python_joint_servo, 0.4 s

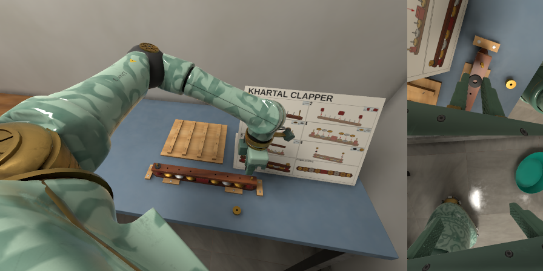R joints 34 -5 116 116 115 120 63, 47 -493 764, -1 0 -100, -72 -69 1, 110. L joints 92 39 -106 104 107 -88 42, 452 175 923, 1 1 -100, -78 -63 -1, 21. Torso joints 364. Base. Head 43 46. Camera 116 55 1402, 51 48 -72, 68 -73 0
right.servo_j([0.593, -0.083, 2.032, 2.018, 2.011, 2.098, 1.102])
right.gripper.move(0.110)
left.servo_j([1.603, 0.675, -1.844, 1.817, 1.872, -1.529, 0.730])
left.gripper.move(0.021)
torso.move(0.364)
base.move(0.000, 0.000, 0.000)
head.move(0.752, 0.798)

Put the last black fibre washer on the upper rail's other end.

right.servo_j([0.593, -0.083, 2.032, 2.017, 2.011, 2.098, 1.102])
left.servo_j([1.589, 0.614, -1.830, 1.779, 1.871, -1.532, 0.666])
left.gripper.move(0.000)
head.move(0.750, 0.798)
